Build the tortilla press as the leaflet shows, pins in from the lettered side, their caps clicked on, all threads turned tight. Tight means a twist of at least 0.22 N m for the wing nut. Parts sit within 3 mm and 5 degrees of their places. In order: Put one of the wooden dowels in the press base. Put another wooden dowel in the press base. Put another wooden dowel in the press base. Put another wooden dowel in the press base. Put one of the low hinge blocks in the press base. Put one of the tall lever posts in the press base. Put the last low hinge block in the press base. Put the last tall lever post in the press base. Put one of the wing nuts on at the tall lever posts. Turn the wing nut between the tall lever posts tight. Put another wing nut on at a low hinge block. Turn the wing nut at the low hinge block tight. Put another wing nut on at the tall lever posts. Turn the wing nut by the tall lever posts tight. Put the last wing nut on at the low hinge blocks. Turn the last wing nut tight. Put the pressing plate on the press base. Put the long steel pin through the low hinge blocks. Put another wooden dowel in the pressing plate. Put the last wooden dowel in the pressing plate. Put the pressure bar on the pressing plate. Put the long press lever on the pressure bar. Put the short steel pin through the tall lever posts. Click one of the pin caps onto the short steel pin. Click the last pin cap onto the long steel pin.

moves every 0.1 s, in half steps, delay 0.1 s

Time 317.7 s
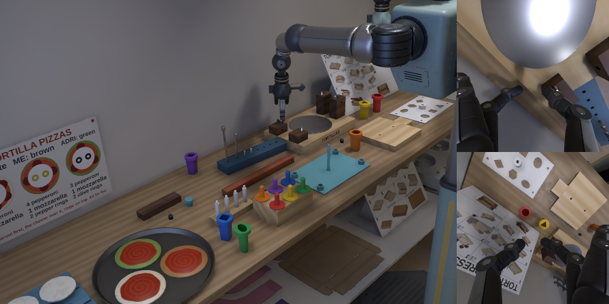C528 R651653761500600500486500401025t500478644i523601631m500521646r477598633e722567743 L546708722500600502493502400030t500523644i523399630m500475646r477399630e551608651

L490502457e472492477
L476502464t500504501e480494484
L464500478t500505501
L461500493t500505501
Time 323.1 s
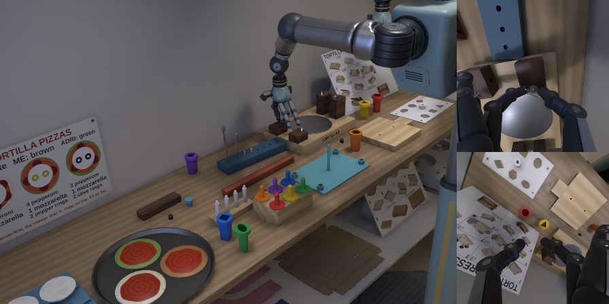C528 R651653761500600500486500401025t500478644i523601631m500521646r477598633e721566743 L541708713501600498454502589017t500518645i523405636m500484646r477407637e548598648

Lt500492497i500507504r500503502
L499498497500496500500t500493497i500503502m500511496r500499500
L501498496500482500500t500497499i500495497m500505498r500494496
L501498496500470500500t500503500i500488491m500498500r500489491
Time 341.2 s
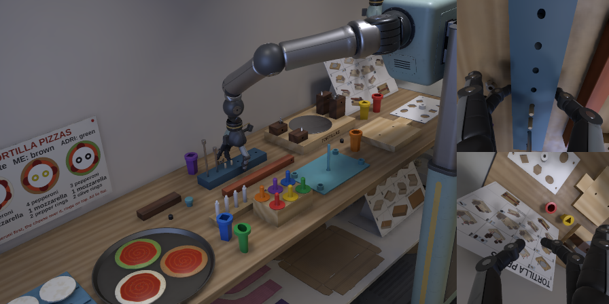C528 R652653790500600500485500401025t500478644i523601631m500521646r477598633e723566772 L493725656498600501566502425067t500544645i523412641m500459647r477415643e525609603

Lt500501500r500501500
Li500499499m500499500r500499500
Lt500505500i500497498m500495500r500498499
Lt500509500i500491494m500490500r500490493
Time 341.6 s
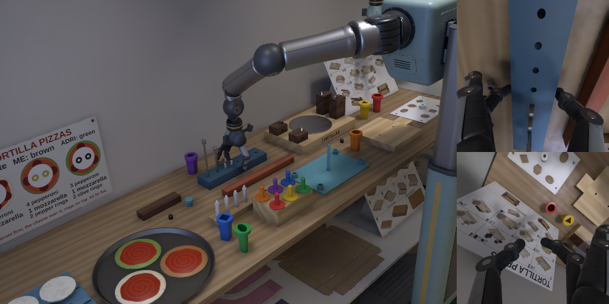C528 R652653790500600500485500401025t500478644i523601631m500521646r477598633e723566772 L493725656498600501566502425071t500546645i523412640m500457647r477414642e525609603

Li500491493r500487491
Lt500505500i500490492
Lm500498500r500493494
Li500493494
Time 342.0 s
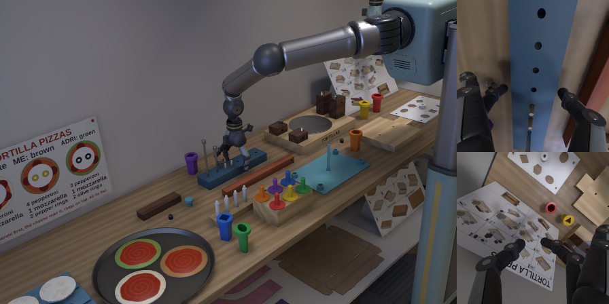C528 R652653790500600500485500401025t500478644i523601631m500521646r477598633e723566772 L493725656498600501566502425086t500553645i523401632m500449647r477405635e525609603

Lr500496496
Li500497497r500495496
Li500497497
Li500496497
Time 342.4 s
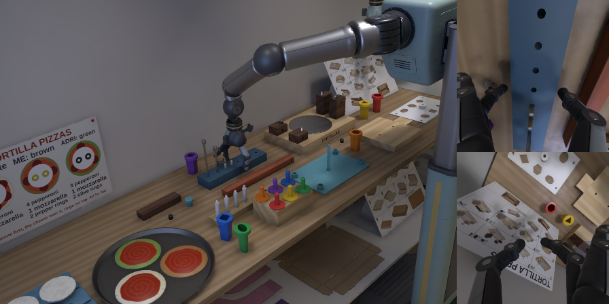C528 R652653790500600500485500401025t500478644i523601631m500521646r477598633e723566772 L493725656498600501566502425086t500553645i523400632m500449647r477403634e525609603

Lr500496497
Li500498498r500496496
L503496499t500498500m500501500r500496496
L503486499t500495500m500505500r500497497
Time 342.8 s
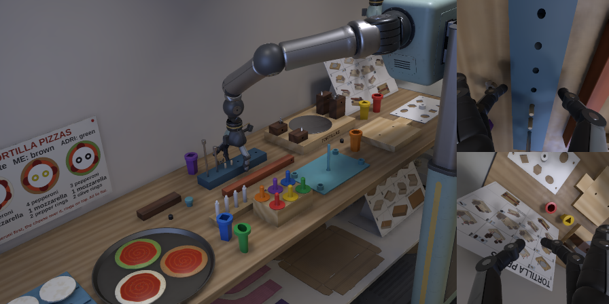C528 R652653790500600500485500401025t500478644i523601631m500521646r477598633e723566772 L493724656498600501566502425086t500553645i523398629m500449647r477399631e525609603

L501478498t500491500m500508500
L501472498t500489500m500510500e499486497
L502470501m500511500e499480502
L496458509500502500500t500494500m500512500e499480504
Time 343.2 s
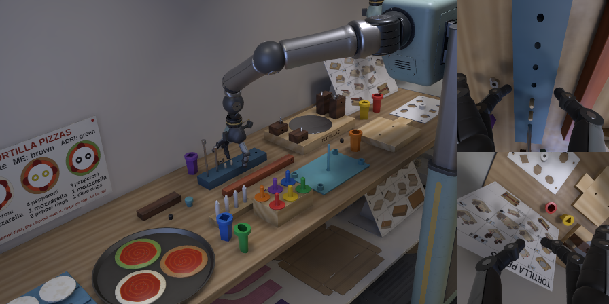C528 R652653790500600500485500401025t500478644i523601631m500521646r477598633e723567772 L492719656498600501566502425066t500543645i523398629m500459647r477398629e525606601

L490450515500510500500t500495500m500512500
L484458520502530501500t500493500m500511500
L482470524502550501500t500491500m500505500
L478476529502558501500t500489500m500504500
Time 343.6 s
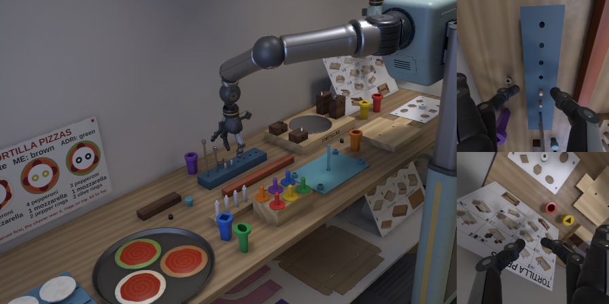C528 R652653790500600500485500401025t500478644i523601631m500521646r477598633e723567772 L489711661498600503549503413047t500536645i523398629m500471647r477398629e524602603

L477482528502560501500t500497500m500506499r500500501
L475488529502560501500t500492498i500504504m500516496r500504504
L475496529503558502500t500498500i500499500m500501500r500501500e495492550
Re496500502 L477506530504560501500t500497500i500499499m500501500e496498553
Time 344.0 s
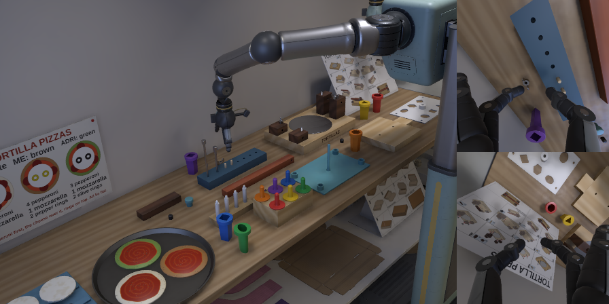C528 R652652790500600500485500401025t500478644i523601631m500521646r477598633e723566772 L483708668500600506501506400032t500529645i523398630m500480646r477400632e524600611

L482518524503560499500m500493502r500497497e498516549
L488528514502560501500r500498498e499528538
L494530508503554499500t500499500i500498498
L499532502503536499500i500497497m500498500
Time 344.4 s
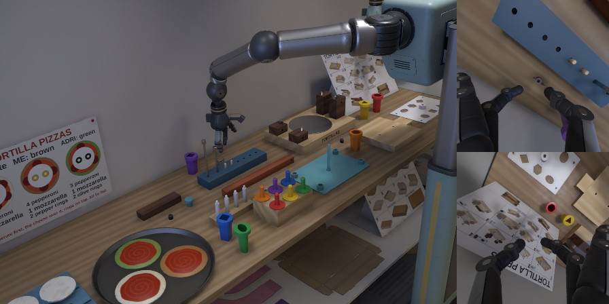C528 R652653790500600500485500401025t500478644i523601631m500521646r477598633e723567772 L480714671503600507464508407036t500528645i523400631m500475647r477402633e523604619

L501526498502518501500
L502518497r500497498
L503510499500502500500e504518508
Lr500496496
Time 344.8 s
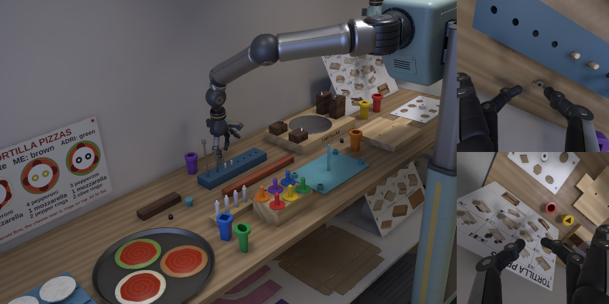C528 R652653790500600500485500401025t500478644i523601631m500521646r477598633e723567772 L480719672504600507456508411036t500528645i523399631m500474647r477400632e524607621

Lr500497497
hold
hold
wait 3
L502512497
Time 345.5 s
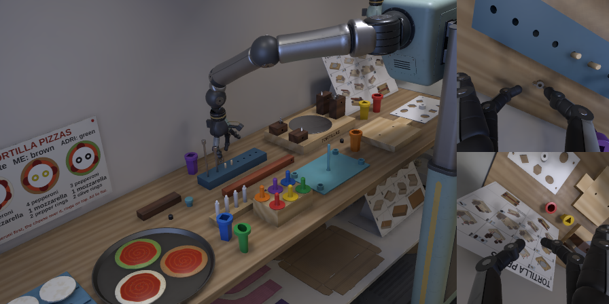C528 R652653790500600500485500401025t500478644i523601631m500521646r477598633e723567772 L480719672504600507456508411036t500528645i523399631m500474647r477398629e524607621

L502524497
L502526497
L501520498
L501516498
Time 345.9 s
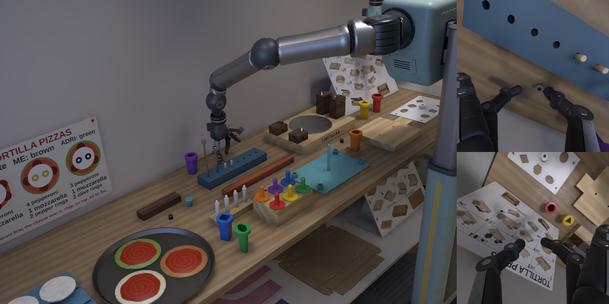C528 R652653790500600500485500401025t500478644i523601631m500521646r477598633e723567772 L480724671504600507456508411036t500528645i523399631m500474647r477398629e524611623

L498512499
L497508501
L494502501
L492498502
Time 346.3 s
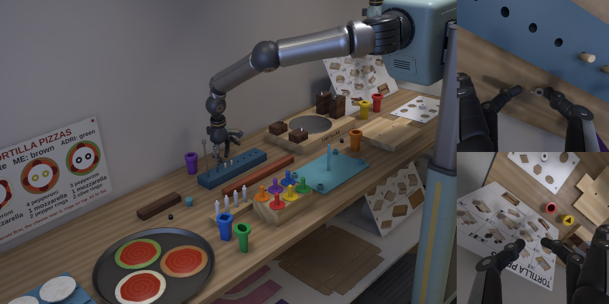C528 R652653790500600500485500401025t500478644i523601631m500521646r477598633e723567772 L479727672504600507456508411036t500528645i523399631m500474647r477398629e524613625

L491498503
L492498504
L494496506
L496496507499500502500
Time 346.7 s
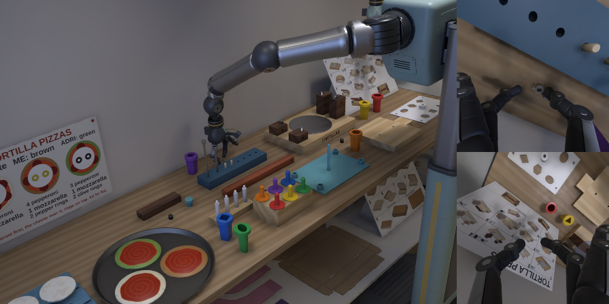C528 R652653790500600500485500401025t500478644i523601631m500521646r477598633e723567772 L477727673504600507456508411036t500528645i523399631m500474647r477398629e525614628

L497498508
L499498509
L498498506
L497500498
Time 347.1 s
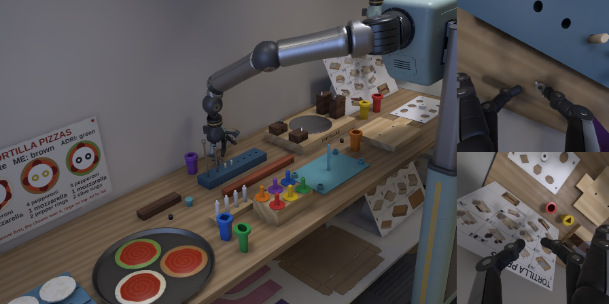C528 R652653790500600500485500401025t500478644i523601631m500521646r477598633e723567772 L476726675503600507456508411036t500528645i523399631m500474647r477398629e525614631

L497500491
L496500485
L495500482
L496500485
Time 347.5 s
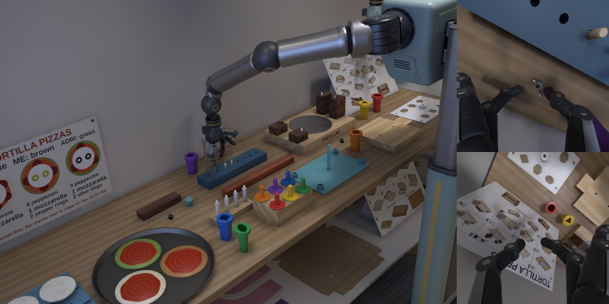C528 R652653790500600500485500401025t500478644i523601631m500521646r477598633e723567772 L474727673503600507456508411036t500528645i523399631m500474647r477398629e525615630

L498500489
hold
L502498497
hold
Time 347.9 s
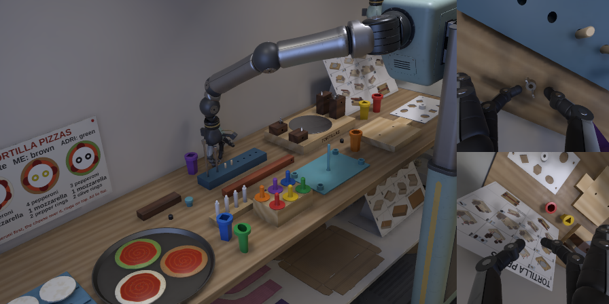C528 R652653790500600500485500401025t500478644i523601631m500521646r477598633e723567772 L473727671503600507456508411036t500528645i523399631m500474647r477398629e525615630

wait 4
L498496499500494500500t500497500i500498498m500504500
L496496499502490501500t500495500m500505500
L496498499502488501500m500505500
L496498499500488500500t500495500m500504500
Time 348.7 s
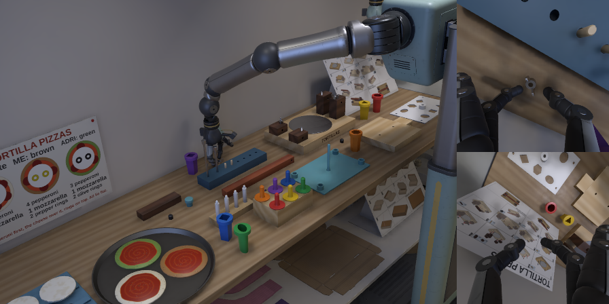C528 R652653790500600500485500401025t500478644i523601631m500521646r477598633e723567772 L472727671503600508461508408029t500524645i523400632m500478647r477398629e525616630

L497496501500492500500t500498500m500504499
Lt500492498i500499499m500513496r500503503
Lt500498500i500497497m500501500r500499500
Lt500495499i500498498m500506499r500501501
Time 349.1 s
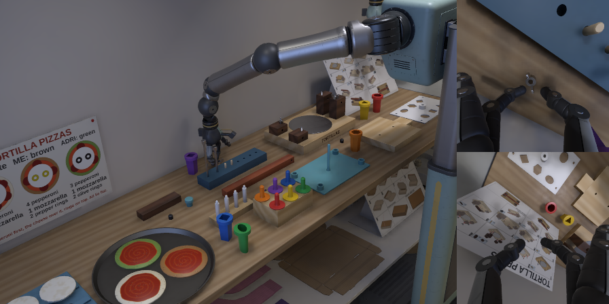C528 R652653790500600500485500401025t500478644i523601631m500521646r477598633e723567772 L472727671503600507465508407017t500520644i523401632m500486645r477398630e526616630

Lt500501501i500496497m500497502r500499499
Lt500497501m500502501
Lt500497501m500502501
Lt500496500m500504500
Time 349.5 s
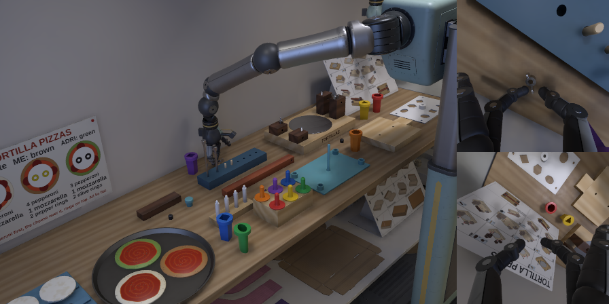C528 R652653790500600500485500401025t500478644i523601631m500521646r477598633e723567772 L472727671503600508465508407015t500518645i523398630m500486646r477399631e526616630

Lt500495500m500504500
Lt500495500m500504500
Lt500495500m500504500
Lt500495500m500504500
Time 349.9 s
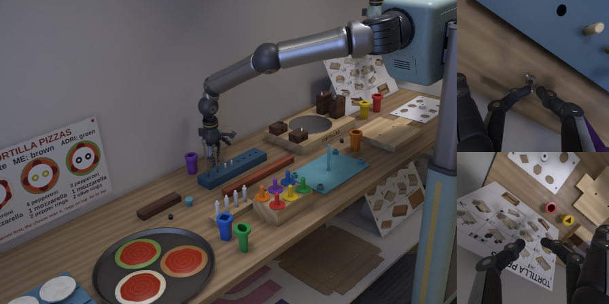C528 R652653790500600500485500401025t500478644i523601631m500521646r477598633e723567772 L472727671503600508465508407005t500513645i523397629m500490646r477399631e526616630

Lt500495500m500505500
Lt500498499m500503499
Lt500493496i500504503m500511494r500501500
Lt500488494i500506505m500519489r500504503
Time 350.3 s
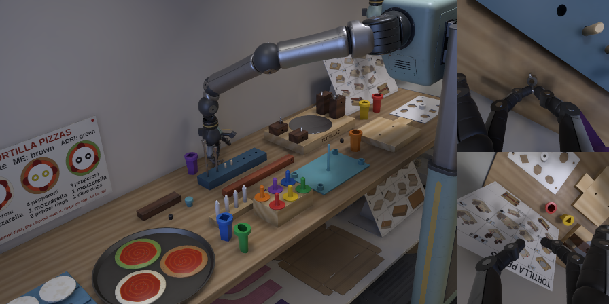C528 R652653790500600500485500401025t500478644i523601631m500521646r477598633e723567772 L472727672503600508465508407000t500510645i523398629m500492647r477399631e526616630

Lt500487493i500506505m500520488r500506505
L502490497t500487494i500506505r500505504
L504482498i500506505m500520490r500504503
L503474499i500507505
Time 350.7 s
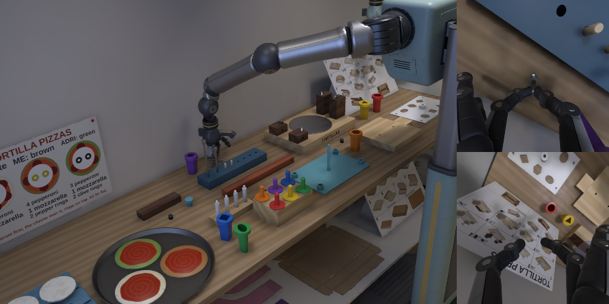C528 R652653790500600500485500401025t500478644i523601631m500521646r477598633e723567772 L472726671502600508465508407000t500509644i523405635m500494645r477407637e525615629

L504470498i500507504r500503502
L502476497
L501484498i500506504
L504492498i500507504r500501501
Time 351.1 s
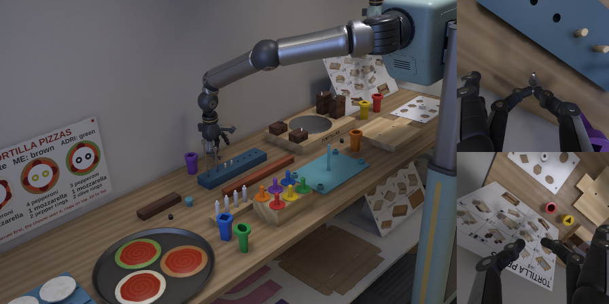C528 R652653790500600500485500401025t500478644i523601631m500521646r477598633e723567772 L472721671502600508465508407000t500509644i523413640m500494646r477411640e525612628

L504496498
Li500503501
Li500502501
Li500503501
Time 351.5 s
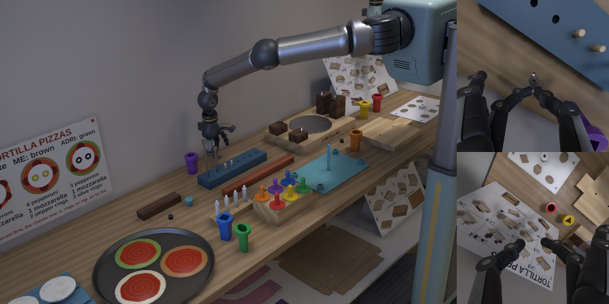C528 R652653790500600500485500401025t500478644i523601631m500521646r477598633e723567772 L472721671502600507465508407000t500509644i523420644m500494646r477413641e525612627

hold
L504494501
L511476505
L523458513
L548452530500508500500
